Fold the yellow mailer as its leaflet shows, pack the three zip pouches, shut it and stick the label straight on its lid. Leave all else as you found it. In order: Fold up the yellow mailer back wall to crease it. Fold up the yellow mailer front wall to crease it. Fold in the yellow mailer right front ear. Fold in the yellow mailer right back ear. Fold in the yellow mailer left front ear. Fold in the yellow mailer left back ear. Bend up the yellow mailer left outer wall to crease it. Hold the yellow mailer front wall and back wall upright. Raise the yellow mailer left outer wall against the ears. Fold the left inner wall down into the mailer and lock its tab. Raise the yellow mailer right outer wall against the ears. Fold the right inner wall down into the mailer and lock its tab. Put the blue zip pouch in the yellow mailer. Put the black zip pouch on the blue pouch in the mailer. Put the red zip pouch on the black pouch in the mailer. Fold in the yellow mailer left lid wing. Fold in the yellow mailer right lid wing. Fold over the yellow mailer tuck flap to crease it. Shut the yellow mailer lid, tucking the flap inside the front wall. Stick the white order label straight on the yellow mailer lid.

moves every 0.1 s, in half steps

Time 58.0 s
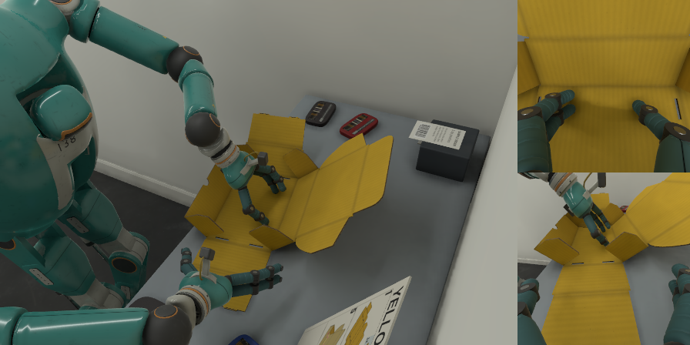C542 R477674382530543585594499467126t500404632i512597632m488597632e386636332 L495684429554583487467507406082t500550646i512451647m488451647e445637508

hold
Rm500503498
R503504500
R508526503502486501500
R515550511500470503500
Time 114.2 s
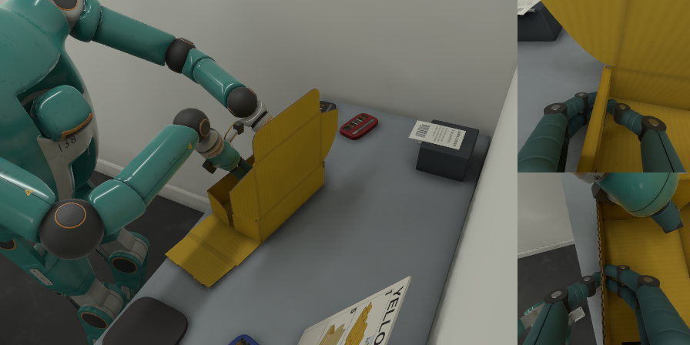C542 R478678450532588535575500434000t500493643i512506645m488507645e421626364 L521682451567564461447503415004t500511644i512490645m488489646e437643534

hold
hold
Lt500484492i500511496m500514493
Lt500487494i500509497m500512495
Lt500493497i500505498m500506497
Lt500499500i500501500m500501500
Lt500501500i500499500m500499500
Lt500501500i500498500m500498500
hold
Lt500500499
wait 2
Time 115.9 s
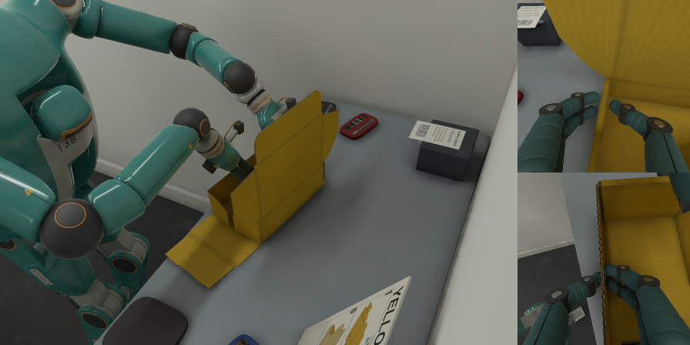C542 R479678450532588535575500434000t500493643i512506645m488507645e421626364 L517670455559572463444503417016t500517644i512485645m488483646e442633539

L489478522520512530500
L492478521519512529500t500503501i500496501m500498501
Rt500520489m500482491 L493482522518510530500m500498500
L499482522520506530500t500502500
L503484522522504528500m500499500
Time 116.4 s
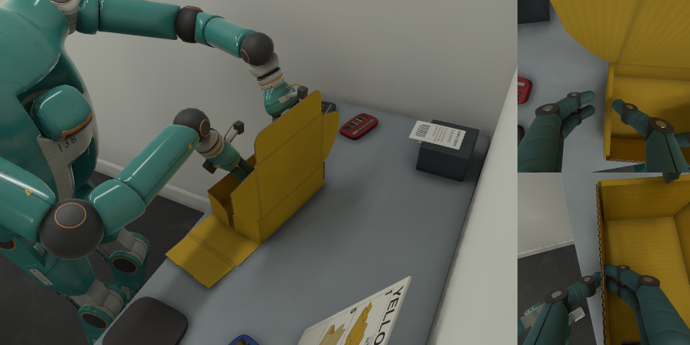C542 R479678450532588535575500434000t500493643i512506645m488507645e421626364 L514665461533590473436501423025t500521645i512479647m488479646e449621535

L504488518518502523500
hold
hold
L500500500500500500500
hold
L502504501
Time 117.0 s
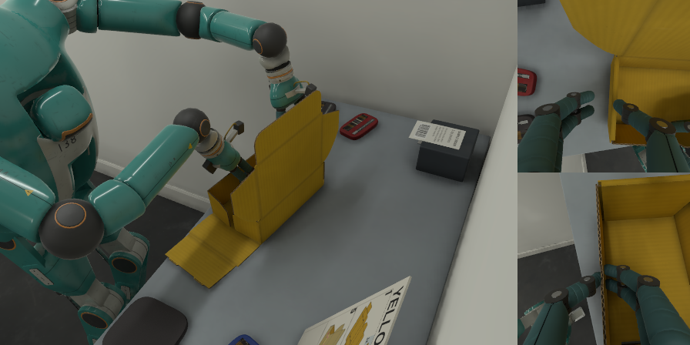C542 R479678449532588535575500434000t500493643i512506645m488507645e421626364 L514664463524595480435500424026t500522645i512479647m488479647e451617530

L503512502
L502518504
L502518501
L500518500
L500518500
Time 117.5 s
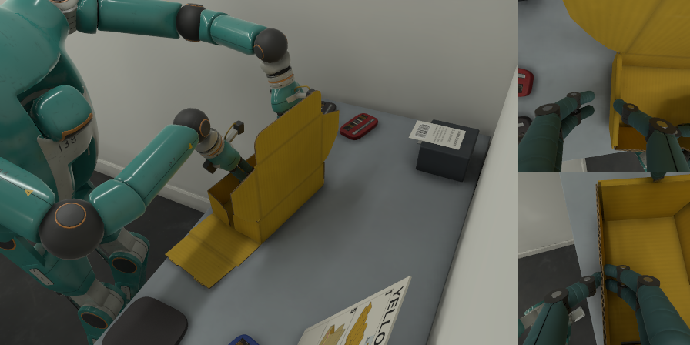C542 R479678449532588535575500434000t500493643i512506645m488507645e421626364 L514668464524595480435500424026t500522645i512479647m488479647e451619530

L500514500
Lt500500501
hold
Lt500501502
hold
L502518504t500502502
L502524504
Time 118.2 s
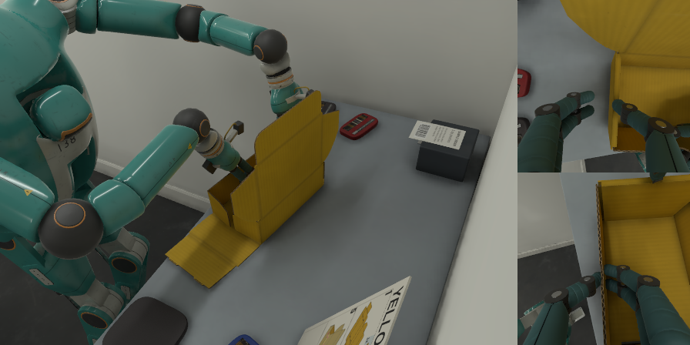C542 R478678449532588535575500434000t500493643i512506645m488507645e421626364 L514668463524595479435499424025t500520645i512479647m488479647e451619530

L502532504t500503502
L502538504
L502540504t500504502
L504540505
Lt500506503
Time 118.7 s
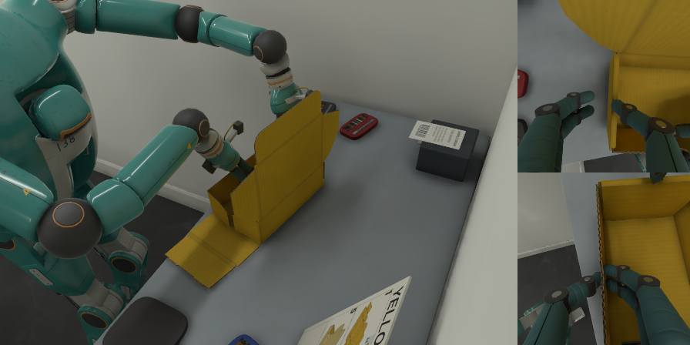C542 R478678450532588536575500434000t500493643i512507645m488507645e421626364 L514668463523595477434498424023t500519644i512479647m488479647e450620530

Lt500507504
hold
Lt500508504
L504542505t500509505
hold
L504544505t500510505
L504546505
Lt500511505
Lt500512505
hold
Lt500513505
L504534505
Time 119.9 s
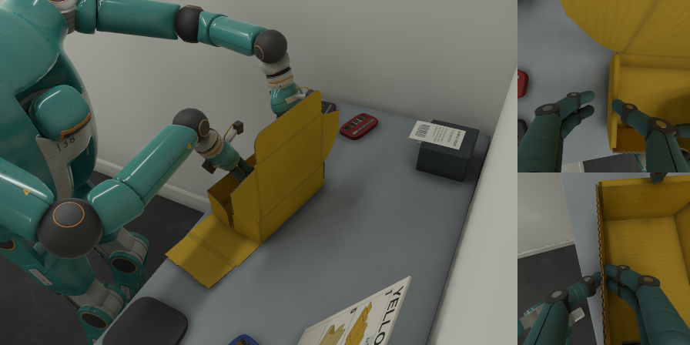C542 R478678450532588535575499434000t500493643i512507645m488507645e421626364 L514668463523594477434498425024t500520644i512479647m488479647e450620531

L504510505t500513505e503492500
L502488504t500513505
L503462500
L501456498t500501500
L500476500t500492497
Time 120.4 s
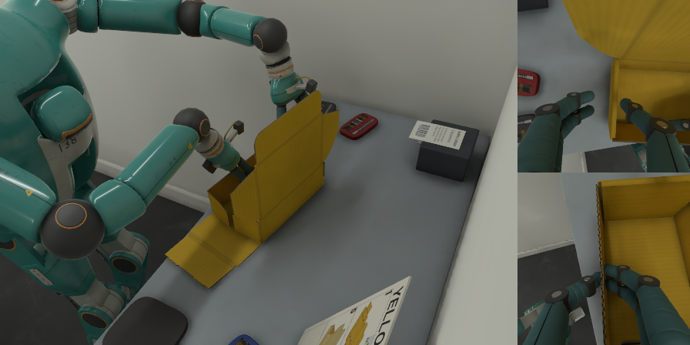C542 R478678449532588535575500434000t500493643i512506645m488507645e422626364 L515661464524595480435500424036t500532649i512479647m488479647e452616531

L499500502t500490496
Lt500492497
hold
Lt500498499
hold
L500510500
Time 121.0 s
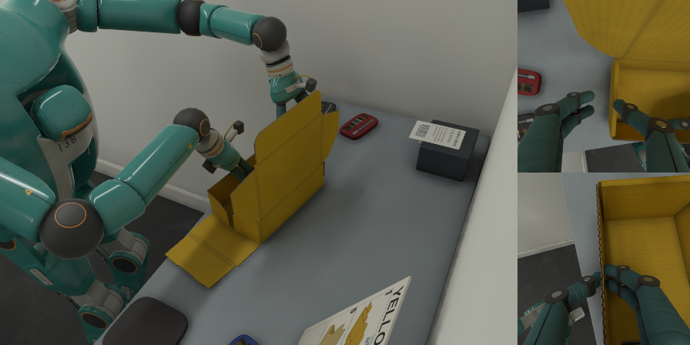C542 R478678449532588535575500434000t500493643i512506645m488507645e421626364 L515661464524595480435500424026t500522646i512479647m488479647e452615531

L500512500
hold
hold
hold
L485492531498516499500
L470480562498534499500
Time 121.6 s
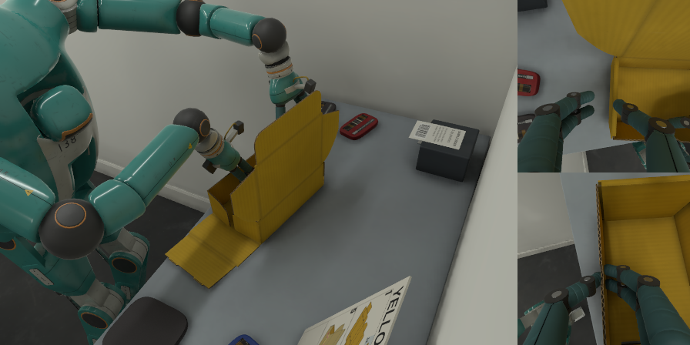C542 R478678449532588535575500434000t500493643i512506645m488507645e421626364 L514661464524595480434500425026t500522645i512479647m488479647e451616534

L463474577498540499500
R498510499499498502500 L465474576497536500500t500501500i500499500m500499500
R497504490499490502500 L464474573497532500500
R495498479499480502500 L464474573498530499500
R495496466502472501500 L464474573498524499500t500501500
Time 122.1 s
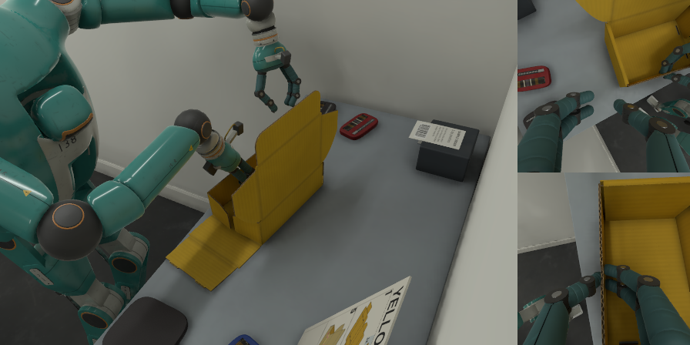C542 R478678447529588537579499439000t500492644i512506645m488507645e421625362 L504653486517594470412501452028t500523645i512478647m488478647e442612555

R497498463502466501500i500482490 L466476567500518500500e462474559
R500502460500464500500 L479488542502512501500
R502500460500464500500 L494498515
R501502458502464501500 L500504500499500502500
R501502461502466501500 L501502498
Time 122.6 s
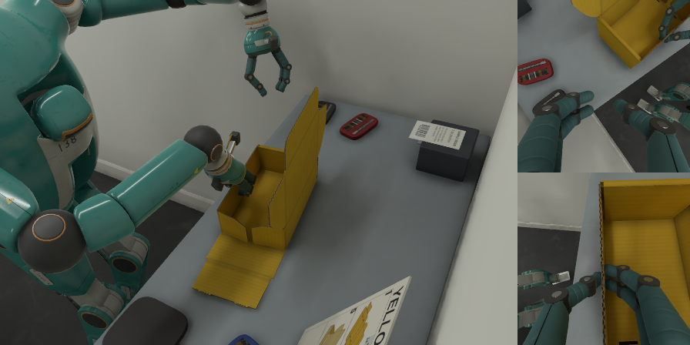C542 R478677437516588545595500468000t500492644i512507645m488507645e418623355 L499649495515594469408501461029t500523646i512478647m488478647e436609563

R500502476500478500500
hold
hold
hold
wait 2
R500504500 L500498500
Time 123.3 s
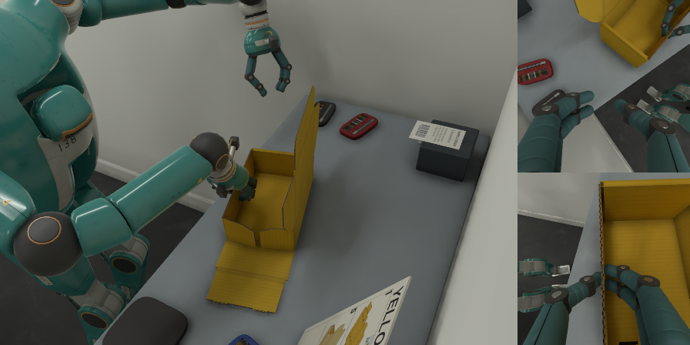C542 R478677434511588546597500477000t500492644i512507645m488507645e418622354 L499649495514594468408501461029t500523646i512478647m488478647e436609563

hold
hold
hold
Rt500512494i500490495m500490495 L488514459497514500500
Rt500501500i500499500m500499500 L476524418494528501500t500499500
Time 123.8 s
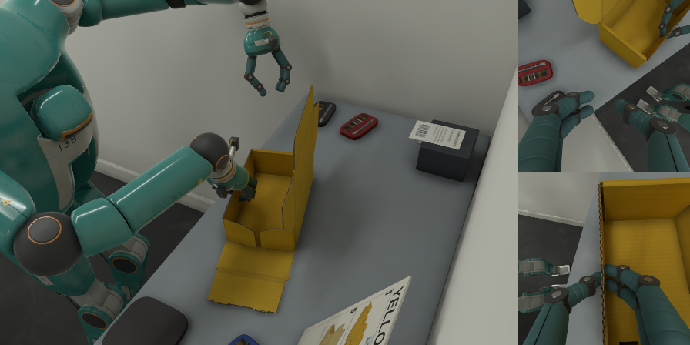C542 R478678434511588546597499477000t500492644i512507645m488507645e418622354 L498650492513594467407500464029t500523646i512478647m488478647e437610562

R498502499499500502500t500499500i500501500m500501500 L469530400494534501500
R498496499 L469528400493534500500
R499466502t500499499i500501499m500501499 L466528401493534500500
R502434501t500501499i500499499m500499499 L468528402493534500500t500499500i500501500m500501500
R500418500501502498500t500492500i500508500m500508500e508454489 L466528404493534500500
